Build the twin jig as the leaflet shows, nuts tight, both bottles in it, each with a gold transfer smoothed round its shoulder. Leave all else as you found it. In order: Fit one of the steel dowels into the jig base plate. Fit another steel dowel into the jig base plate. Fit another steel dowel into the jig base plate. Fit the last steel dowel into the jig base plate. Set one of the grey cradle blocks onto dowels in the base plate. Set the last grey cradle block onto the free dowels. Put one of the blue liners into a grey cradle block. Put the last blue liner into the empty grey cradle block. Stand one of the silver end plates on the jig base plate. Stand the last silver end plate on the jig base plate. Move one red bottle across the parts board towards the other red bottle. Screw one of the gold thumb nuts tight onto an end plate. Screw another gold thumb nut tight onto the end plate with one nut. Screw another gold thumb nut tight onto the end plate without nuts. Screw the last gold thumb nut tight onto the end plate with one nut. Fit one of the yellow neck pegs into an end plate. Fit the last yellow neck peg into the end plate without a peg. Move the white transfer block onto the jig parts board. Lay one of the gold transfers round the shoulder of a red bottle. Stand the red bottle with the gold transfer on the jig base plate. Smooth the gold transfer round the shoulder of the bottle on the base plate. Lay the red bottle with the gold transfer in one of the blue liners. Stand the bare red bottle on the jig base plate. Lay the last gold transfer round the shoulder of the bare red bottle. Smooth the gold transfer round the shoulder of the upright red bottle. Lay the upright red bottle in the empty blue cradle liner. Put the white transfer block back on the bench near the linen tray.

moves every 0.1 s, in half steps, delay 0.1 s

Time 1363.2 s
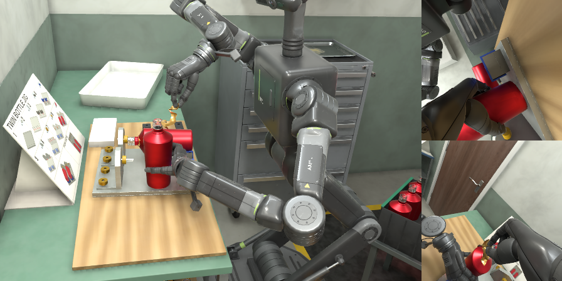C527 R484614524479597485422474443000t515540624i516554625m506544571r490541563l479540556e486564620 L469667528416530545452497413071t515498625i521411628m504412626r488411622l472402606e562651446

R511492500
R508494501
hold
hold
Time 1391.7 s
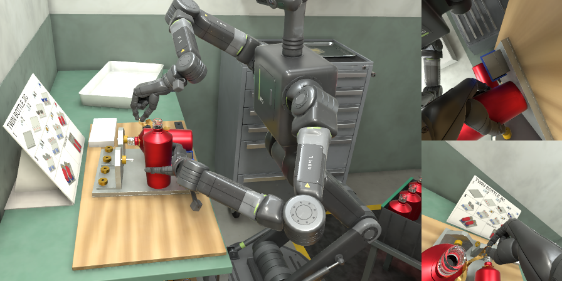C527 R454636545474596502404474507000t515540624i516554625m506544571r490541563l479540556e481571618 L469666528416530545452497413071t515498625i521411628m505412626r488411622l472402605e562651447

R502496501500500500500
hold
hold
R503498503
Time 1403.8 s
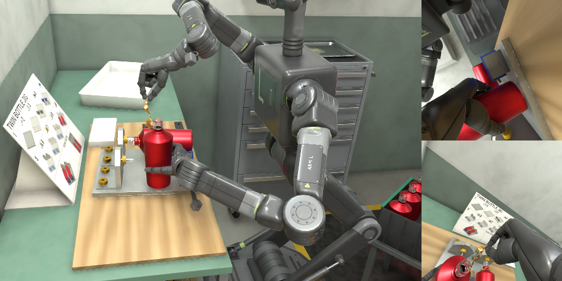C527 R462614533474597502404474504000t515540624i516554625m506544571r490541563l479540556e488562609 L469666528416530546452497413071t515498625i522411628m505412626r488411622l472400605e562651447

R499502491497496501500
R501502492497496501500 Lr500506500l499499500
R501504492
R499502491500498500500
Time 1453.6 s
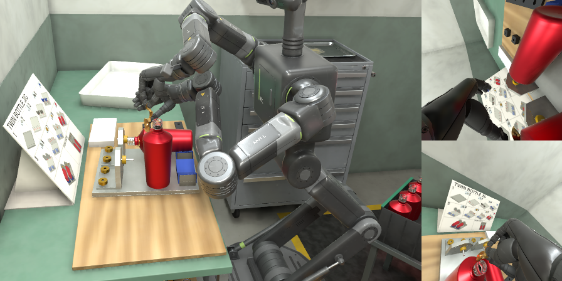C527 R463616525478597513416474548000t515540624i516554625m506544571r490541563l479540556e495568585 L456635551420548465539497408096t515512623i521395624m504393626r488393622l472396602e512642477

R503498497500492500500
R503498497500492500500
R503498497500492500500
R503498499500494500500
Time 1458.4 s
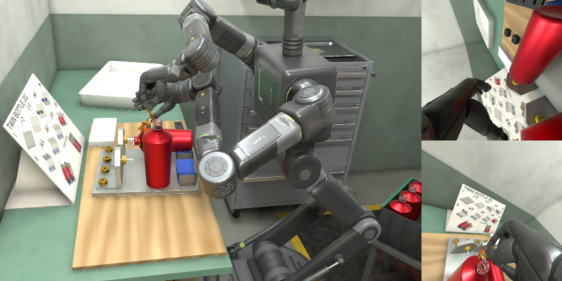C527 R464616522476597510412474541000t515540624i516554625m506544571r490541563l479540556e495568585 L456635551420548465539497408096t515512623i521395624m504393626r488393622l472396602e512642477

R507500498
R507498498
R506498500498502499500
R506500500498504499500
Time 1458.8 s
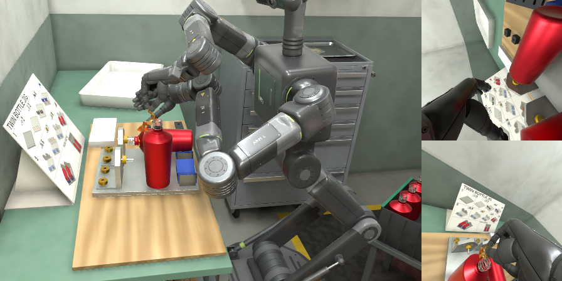C527 R465616521477597511413474542000t515540624i516554625m506544571r490541563l479540556e496568584 L456635551420548465539497408096t515512623i521395624m504393626r488393622l472396602e512642477

R507500498
R507500498500502500500
R507500498
R507500498500504500500
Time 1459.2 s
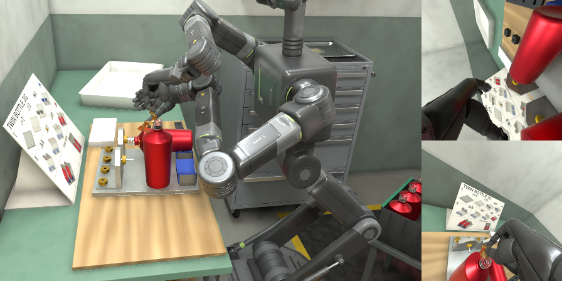C527 R466617520477597511414475544000t515540624i516554625m506544571r490541563l479540556e496569583 L456635551420548465539497408096t515512623i521395624m504393626r488393622l472396602e512642477

hold
R504500499
R507500498499502502500
R507500498499504502500
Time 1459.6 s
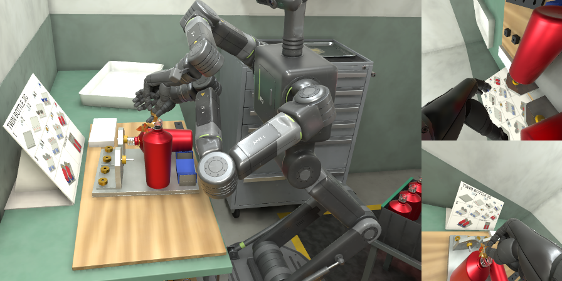C527 R467617520478597511415475546000t515540624i516554625m506544571r490541563l479540556e497569581 L456635551420548465539497408096t515512623i521395624m504393626r488393622l472396602e512642477

R507498498e497514490
R506500500500502500500e494516494
R504500501e496512494
hold
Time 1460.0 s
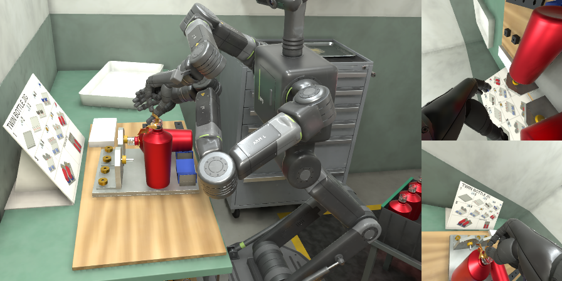C527 R468618519477597512416474547000t515540624i516554625m506544571r490541563l479540556e496572580 L456635551420548465539497408096t515512623i521395624m504393626r488393622l472396602e512642477

R503498503500500500500
hold
hold
hold
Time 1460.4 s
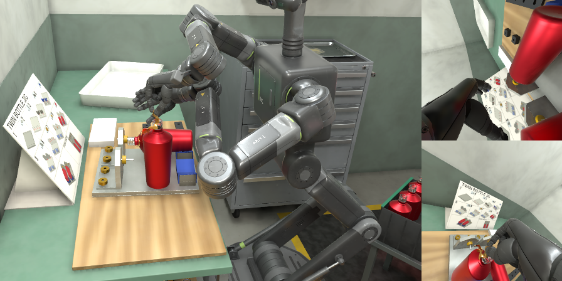C527 R468618519477597512416474547000t515540624i516554625m506544571r490541563l479540556e496572580 L456635551420548465539497408096t515512623i521395624m504393626r488393622l472396602e512642477

hold
hold
R501496503
hold
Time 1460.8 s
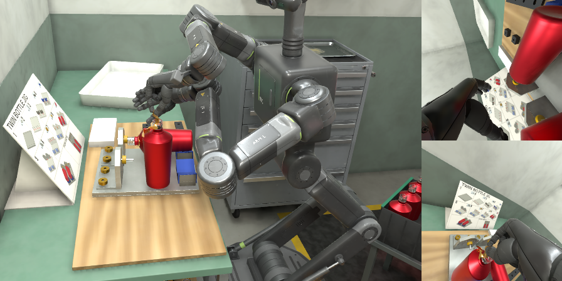C527 R468618519477597512416474547000t515540624i516554625m506544571r490541563l479540556e496572580 L456635551420548465539497408096t515512623i521395624m504393626r488393622l472396602e512642477

hold
hold
hold
hold
hold
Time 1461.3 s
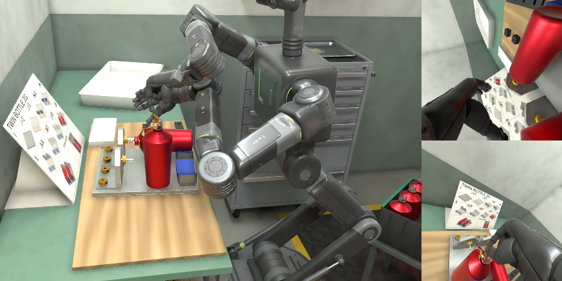C527 R468618519477597512416474547000t515540624i516554625m506544571r490541563l479540556e496572580 L456635551420548465539497408096t515512623i521395624m504393626r488393622l472396602e512642477

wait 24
R499496504 L502498507
R497494508 L502500511
R495492509 L501500515498502499500
R495492509 L499500515
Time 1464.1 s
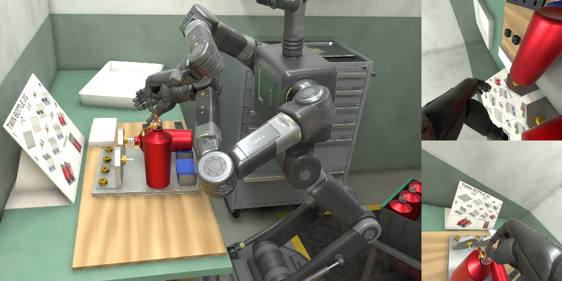C527 R467617520477597512416474547000t515540624i516554625m506544571r490541563l479540556e496571581 L456636553420548465538496408096t515512623i521395624m504393626r488393622l472396602e511642478

R495492509 L500500513500502500500
R497492509 L502502513500504500500
R497492508 L502502513
R497492508 L502500513500502500500
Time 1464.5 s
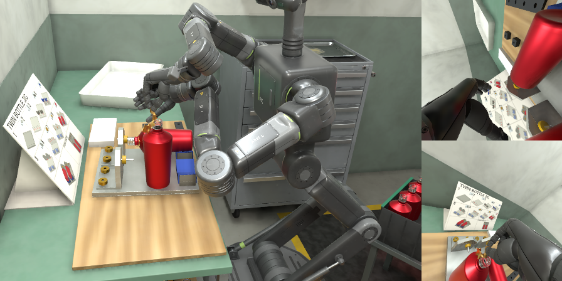C527 R466616521477597512416474547000t515540624i516554625m506544571r490541563l479540556e495571582 L456636555419549467536496407096t515512623i521395624m504393626r488393622l472396602e511643480

R495492509 L500498511
R495494509
R497494509
R497492509
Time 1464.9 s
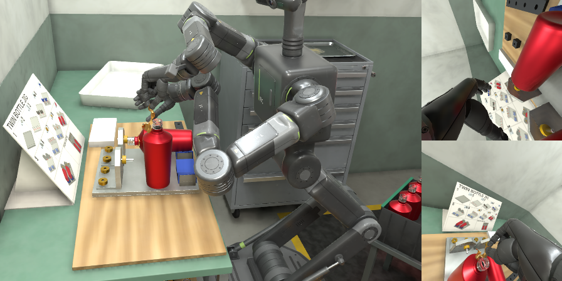C527 R465615522477597512416474548000t515540624i516554625m506544571r490541563l479540556e495570583 L456636556419549467536496407096t515512623i521395624m504393626r488393622l472396602e510643481

R497492509
R497494509
R497494509
R495492509500502500500
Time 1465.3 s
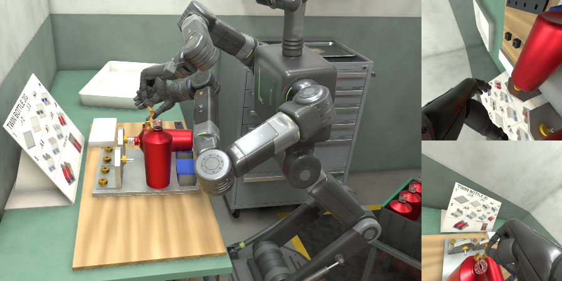C527 R464614524477597512416474547000t515540624i516554625m506544571r490541563l479540556e494570585 L456636556419549467536496407096t515512623i521395624m504393626r488393622l472396602e510643481

R497494508
R499496508500504500500
R499496508500504500500
R499496508500504500500
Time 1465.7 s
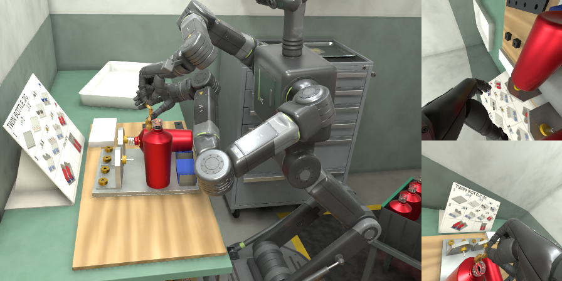C527 R463613525478597513417474549000t515540624i516554625m506544571r490541563l479540556e494570585 L456636556419549467536496407096t515512623i521395624m504393626r488393622l472396602e510643480

R498496510500506500500
R498496510500506500500
R498496510500506500500e504494501
R498496512500508500500e506490500
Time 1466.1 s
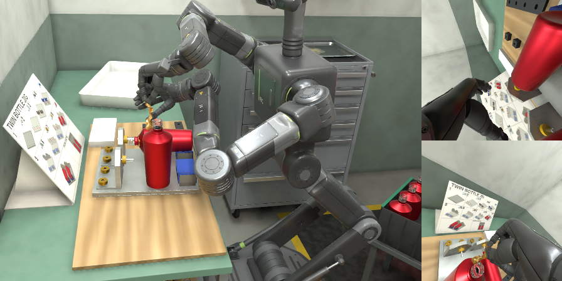C527 R462613526479597514419475553000t515540624i516554625m506544571r490541563l479540556e494569585 L456636556419549467536496407096t515512623i521395624m504393626r488393622l472396602e510643480

R498496512500508500500e507490498
R498496510500506500500e504494501
R498496510499506502500e504494499
R498494512499508502500e504494501
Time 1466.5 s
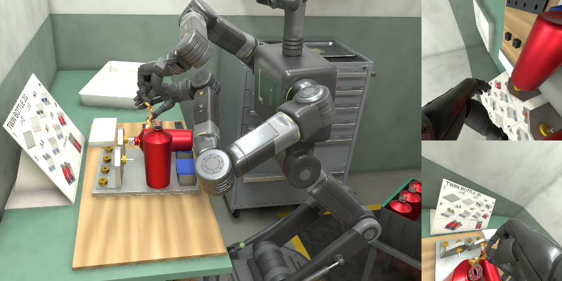C527 R461612528479597515422474557000t515540624i516554625m506544571r490541563l479540556e495567585 L456636556419549467536496407096t515512623i521395624m504393626r488393622l472396602e511643480

R498496512500508500500e503496503
R500496513500508500500e504494499
R502498511500508500500e506492500
R505496510500506500500e507492498
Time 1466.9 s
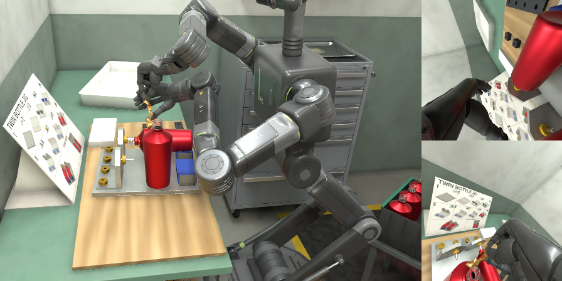C527 R461612530480597516425474562000t515540624i516554625m506544571r490541563l479540556e496566585 L456636556419549467536496407096t515512623i521395624m504393626r488393622l472396602e511642480

R503498510500506500500e504496501
R503498510500506500500e504496499
R502498507500506500500e506494500
R502498507500504500500
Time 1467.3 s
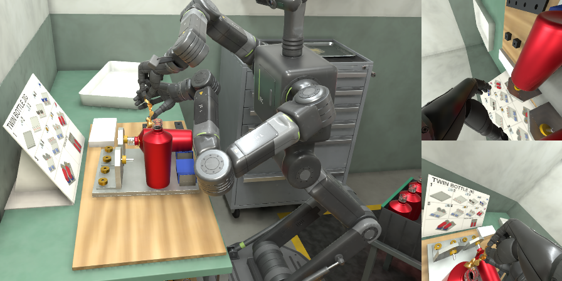C527 R461612532480597517428474565000t515540624i516554625m506544571r490541563l479540556e497565585 L456636556419549467536496407096t515512623i521395624m504393626r488393622l472396602e510643480

hold
hold
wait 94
L501492496500498500500
L499486491501494498500
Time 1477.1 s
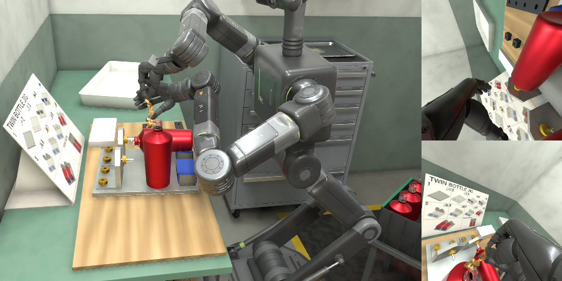C527 R461612532481597517429474565000t515540624i516554625m506544571r490541563l479540556e497565585 L456636556419549467536496407096t515512623i521395624m504393626r488393622l472396602e510642480

L497482490501492498500
L499482491501492498500
L499482491501492498500
L498482489501492496500
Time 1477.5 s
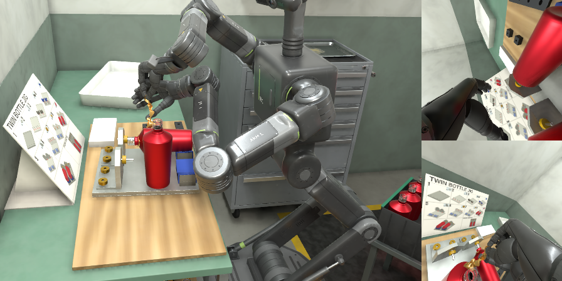C527 R461612532481597517429474565000t515540624i516554625m506544571r490541563l479540556e497565585 L455633553422550463541496409096t515512623i521395624m504393626r488393622l472396602e509640481

L498482489501492496500
L498486489501492498500
L498492487501492498500
L500496483501490498500
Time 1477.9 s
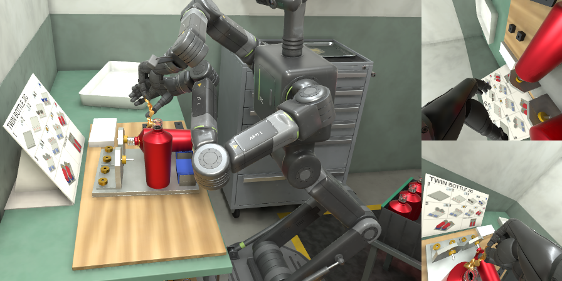C527 R461612532481597517429474565000t515540624i516554625m506544571r490541563l479540556e497565585 L455630550425552459546497411096t515512623i521395624m504393626r488393622l472396602e508638481

L500498483501490498500
L502500484501490498500
L502500484501492498500
L500500487501494498500
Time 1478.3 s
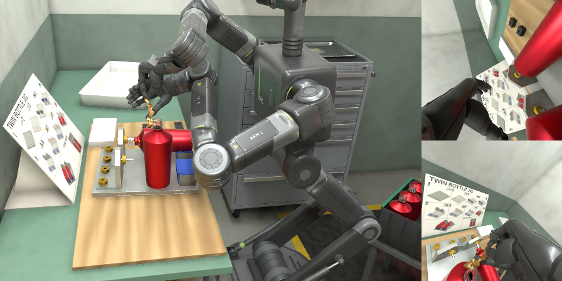C527 R461612532481597517429474565000t515540624i516554625m506544571r490541563l479540556e497565585 L455630546429554454552496415096t515512623i521395624m504393626r488393622l472396602e509638480

L500500494501496498500
hold
hold
hold
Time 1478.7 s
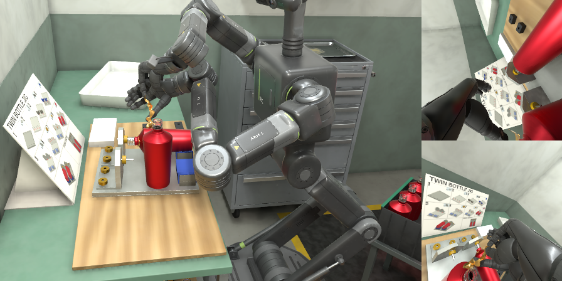C527 R461612532481597517429474565000t515540624i516554625m506544571r490541563l479540556e497565585 L454631544431555453554496416096t515512623i521395624m504393626r488393622l472396602e509639480

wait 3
L503496503
hold
L501496503
hold
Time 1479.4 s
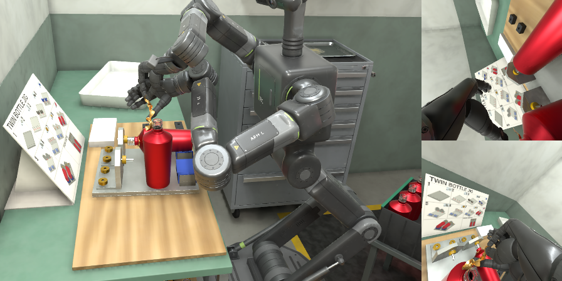C527 R461612532481597517429474565000t515540624i516554625m506544571r490541563l479540556e497565585 L455631544431555453554496416096t515512623i521395624m504393626r488393622l472396602e509638480

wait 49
L501502503
L501506503
L503508503
L503508503
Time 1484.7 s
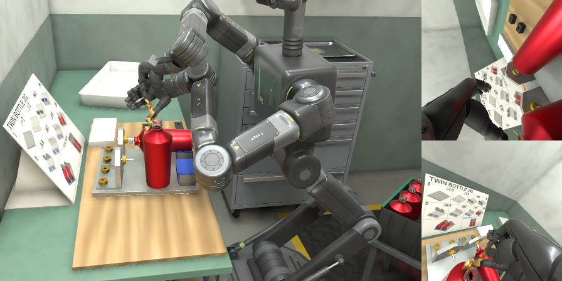C527 R461612532481597517429474565000t515540624i516554625m506544571r490541563l479540556e497565585 L455632544431555453554496416096t515512623i521395624m504393626r488393622l472396602e509639480

L501508503
L501506503
R502500501 L501506503
R502504501500498500500 L501506503
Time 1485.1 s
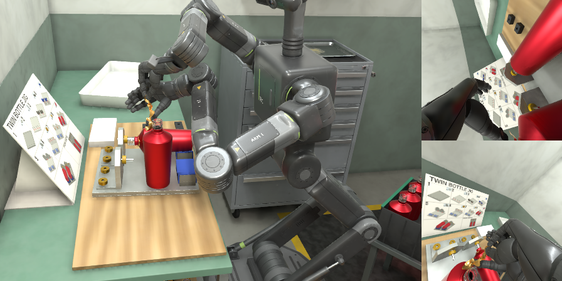C527 R461612532481597517429474565000t515540624i516554625m506544571r490541563l479540556e497565585 L455634544431555453554496416096t515512623i521395624m504393626r488393622l472396602e510640479

R503506499 L501508503
R500504500500496500500 L501508503
R500504500e491510501 L503506503
R502506501498498499500e489512500 L503506503
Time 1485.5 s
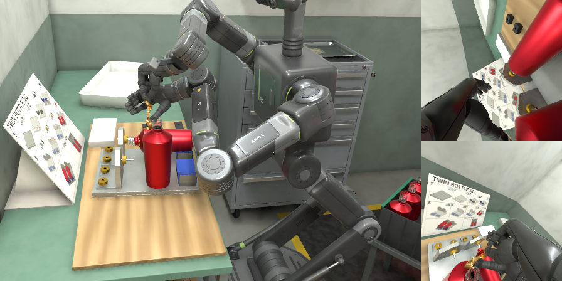C527 R461614531480597517427474563000t515540624i516554625m506544571r490541563l479540556e496566585 L455636544431555453554496416096t515512623i521395624m504393626r488393622l472396602e511641479

R501506498498498499500 L501508503
R501504498500496500500 L502508501
R503504499 L502506501
R503504499499498502500e494510500 L501506503
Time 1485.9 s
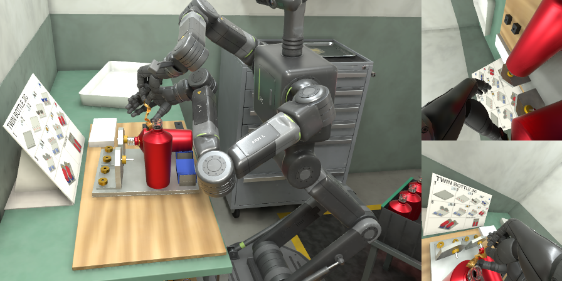C527 R461615530480597516426474562000t515540624i516554625m506544571r490541563l479540556e496567585 L455638544431555453554496416096t515512623i521395624m504393626r488393622l472396602e512643479

R502502501 L501504503
hold
hold
hold
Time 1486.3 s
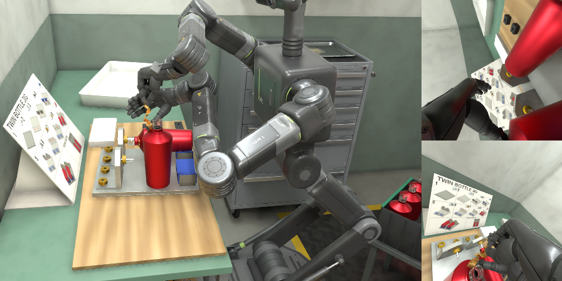C527 R461616530480597516426474562000t515540624i516554625m506544571r490541563l479540556e495568585 L455638544431555453554496416096t515512623i521395624m504393626r488393622l472396602e512643479

hold
R501498503
hold
hold
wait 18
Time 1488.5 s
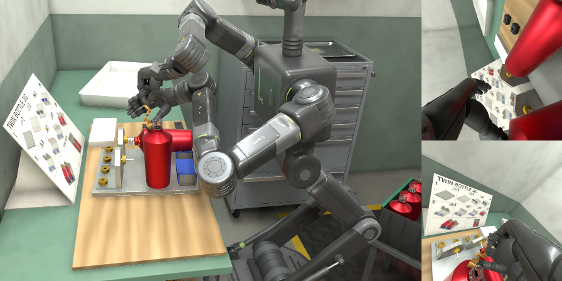C527 R461616530480597516426474562000t515540624i516554625m506544571r490541563l479540556e495568585 L455638544431555453554496416096t515512623i521395624m504393626r488393622l472396602e512643479

hold
hold
hold
L501500503
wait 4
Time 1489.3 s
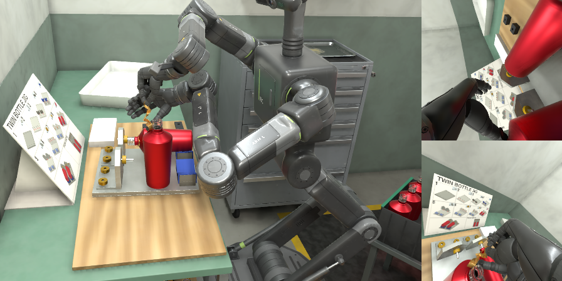C527 R461616530480597516426474562000t515540624i516554625m506544571r490541563l479540556e495568585 L455639544431555453554496416096t515512623i521395624m504393626r488393622l472396602e512643478

hold
L501500503
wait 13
Lt501499500
hold
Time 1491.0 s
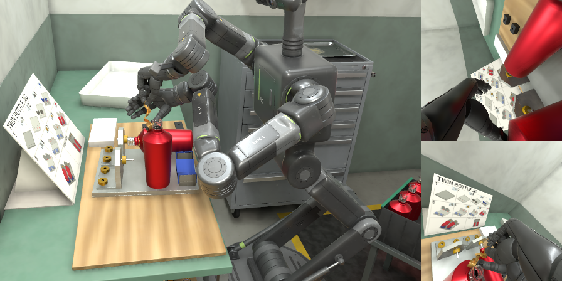C527 R461616530480597516426474562000t515540624i516554625m506544571r490541563l479540556e495568585 L454639544431555453554496416096t515512623i521395624m504393626r488393622l472396602e512643478

Lt501500500
Lt500501500
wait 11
Lt501501499
L501500503
hold
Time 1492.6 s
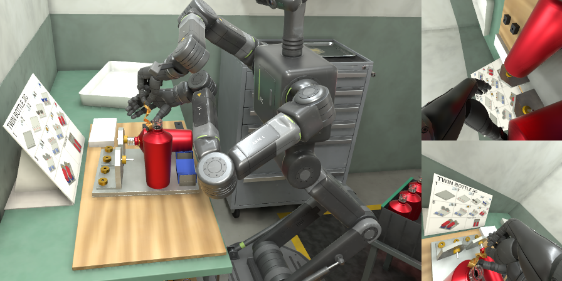C527 R461616530480597516426474562000t515540624i516554625m506544571r490541563l479540556e495568585 L454639544431555453554496416096t515512623i521395624m504393626r488393622l472396602e512643478

Lt501500500
Lt501499500
Lt502498501
Lt502497501
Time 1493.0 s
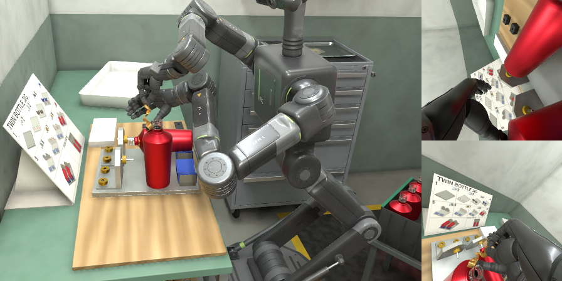C527 R461616530480597516426474562000t515540624i516554625m506544571r490541563l479540556e495568585 L454639544431555453554496416096t515512622i521395624m504393626r488393622l472396602e512643478

Lt502497501
Lt502497501
hold
Lt501500500
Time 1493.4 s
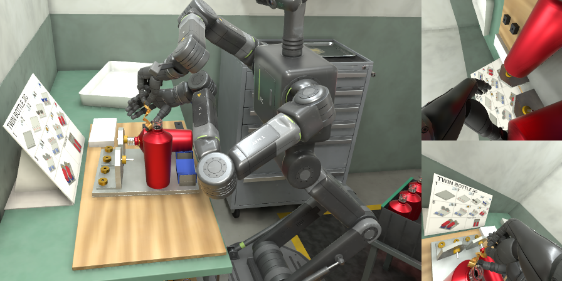C527 R461616530480597516426474562000t515540624i516554625m506544571r490541563l479540556e495568585 L454639544431555453554496416096t516508624i521395624m504393626r488393622l472396602e512644478

hold
hold
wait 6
Lt500500499
hold
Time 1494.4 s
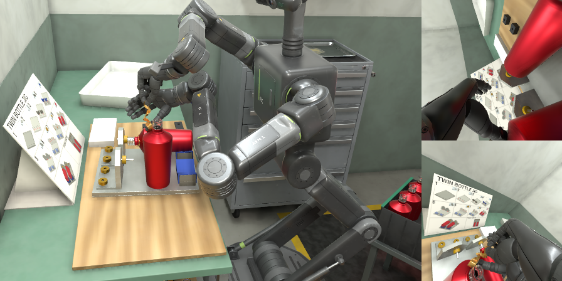C527 R461616530480597516426474562000t515540624i516554625m506544571r490541563l479540556e495568585 L454639544431555453554496416096t516508623i521395624m504393626r488393622l472396602e512644478

Lt500501500
Lt499504500
Lt499504500
hold
Lt500502500
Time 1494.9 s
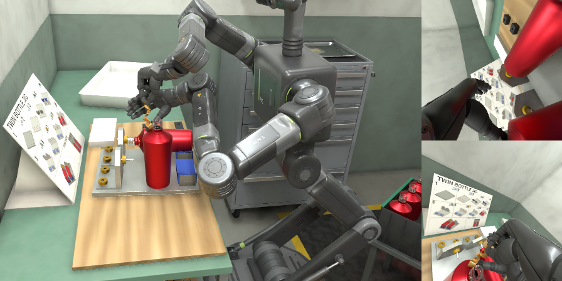C527 R461616530480597516426474562000t515540624i516554625m506544571r490541563l479540556e495568585 L454639544431555453554496416096t514511623i521395624m504393626r488393622l472396602e512644478

hold
hold
Lt501501499
hold
Lt502501500
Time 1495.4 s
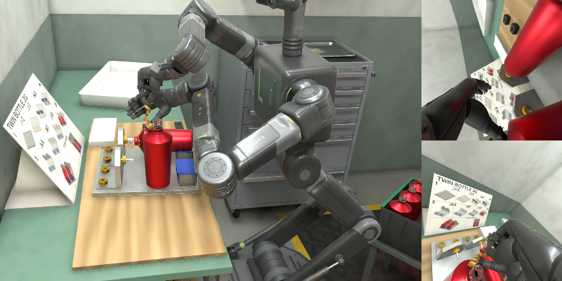C527 R461616530480597516426474562000t515540624i516554625m506544571r490541563l479540556e495568585 L454639544431555453554496416096t514513623i521395624m504393626r488393622l472396602e512644478

hold
hold
hold
R500498500501498498500 Lt502500500
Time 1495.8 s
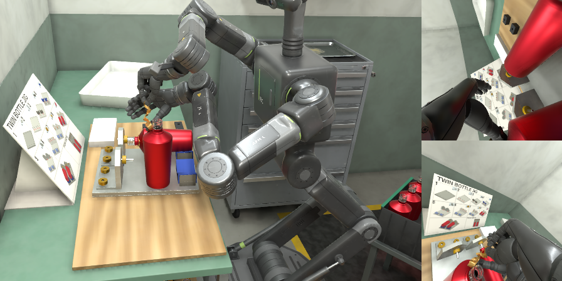C527 R461616530480597516426474562000t515540624i516554625m506544571r490541563l479540556e495568585 L454639544431555453554496416096t514513623i521395624m504393626r488393622l472396602e512643478

R499500496499494497500
R500500494497494497500
R500500494499494497500 Lt503500500
R500500494499492497500
